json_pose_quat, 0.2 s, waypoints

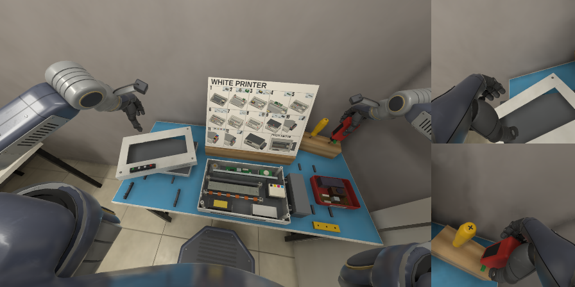R 609 -472 987, 0 0 -100, 97 -25 0, 62, tips 15 9 125, 21 85 125, 4 85 125, -12 86 122, -28 88 109. L 442 335 1072, 4 -4 -100, -92 -38 -2, 68, tips 15 -5 124, 21 -88 126, 3 -88 126, -12 -88 122, -27 -90 109. Base. Camera 107 10 1432, 60 9 -80, 15 -99 0
{"right": {"position": [0.609, -0.472, 0.987], "rotation": [0.002, -0.792, -0.610, 0.000], "gripper": 0.062, "thumb": [0.015, 0.009, 0.125], "index": [0.021, 0.085, 0.125], "middle": [0.004, 0.085, 0.125], "ring": [-0.012, 0.086, 0.122], "little": [-0.028, 0.088, 0.109]}, "left": {"position": [0.442, 0.335, 1.072], "rotation": [0.003, 0.830, -0.557, 0.027], "gripper": 0.068, "thumb": [0.015, -0.005, 0.124], "index": [0.021, -0.088, 0.126], "middle": [0.003, -0.088, 0.126], "ring": [-0.012, -0.088, 0.122], "little": [-0.027, -0.090, 0.109]}, "base": [0.000, 0.000, 0.000]}

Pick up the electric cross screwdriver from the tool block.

{"right": {"position": [0.609, -0.472, 0.969], "rotation": [0.000, -0.788, -0.615, -0.004], "index": [0.021, 0.086, 0.125], "middle": [0.004, 0.086, 0.125], "ring": [-0.012, 0.085, 0.122], "little": [-0.027, 0.088, 0.109]}, "left": {"position": [0.441, 0.335, 1.072], "middle": [0.004, -0.088, 0.126], "ring": [-0.012, -0.089, 0.122], "little": [-0.028, -0.091, 0.109]}}
